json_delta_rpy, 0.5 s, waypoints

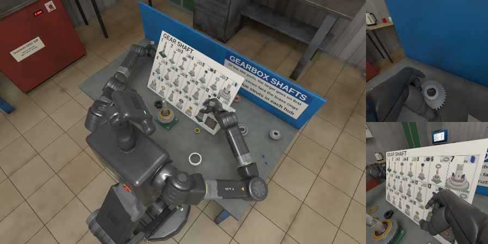R 461 -24 971, -20 69 -70, 96 27 -1, 18, tips 15 24 124, 15 70 125, 6 44 74, -10 40 66, -22 39 59. L 675 544 833, 38 -33 -86, -65 -76 1, 72, tips 15 12 123, 15 -105 124, 6 -44 74, -10 -40 66, -21 -39 60. Base. Camera -97 -366 1924, 38 33 -86, 65 -76 -1

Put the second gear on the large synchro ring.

{"right": {"position": {"x": 0.5, "y": -0.3, "z": -0.3}, "grip": 0.19, "thumb": {"thumb_x": 0.1, "thumb_y": 0.4, "thumb_z": 0.0}, "index": {"index_x": -0.2, "index_y": -0.3, "index_z": 0.0}, "middle": {"middle_x": -0.1, "middle_y": 0.0, "middle_z": -0.1}, "ring": {"ring_x": -0.1, "ring_y": 0.5, "ring_z": -0.1}, "little": {"little_x": 0.4, "little_y": 0.5, "little_z": -0.3}}, "left": {"position": {"x": 13.2, "y": -2.6, "z": -31.3}, "rotation": {"roll": 0.1, "pitch": 0.0, "yaw": 0.0}, "grip": 0.74, "thumb": {"thumb_x": -0.1, "thumb_y": 0.0, "thumb_z": 0.0}, "index": {"index_x": 0.7, "index_y": 0.1, "index_z": -0.1}, "middle": {"middle_x": 0.0, "middle_y": 0.0, "middle_z": -0.7}, "ring": {"ring_x": -0.1, "ring_y": 0.1, "ring_z": -0.1}, "little": {"little_x": 0.3, "little_y": 0.0, "little_z": 0.1}}, "base": {"forward": -0.1, "left": 0.0, "turn_left": 0.0}}
